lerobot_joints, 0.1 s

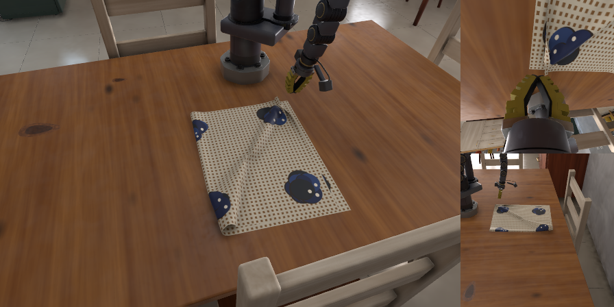R joints -65 13 -7 34 27 7 0, 109 214 77, -6 -25 -97, 72 -68 14, 0. Camera 816 422 576, -59 -34 -74, -51 86 0
{"j1.pos": -64.8, "j2.pos": 13.0, "j3.pos": -6.9, "j4.pos": 34.0, "j5.pos": 26.9, "j6.pos": 7.1, "j7.pos": 0.0, "grip.pos": 0}

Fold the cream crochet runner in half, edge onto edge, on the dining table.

{"j1.pos": -58.8, "j2.pos": 13.7, "j3.pos": -5.7, "j4.pos": 34.2, "j5.pos": 23.8, "j6.pos": 7.4, "j7.pos": -3.8, "grip.pos": 0}
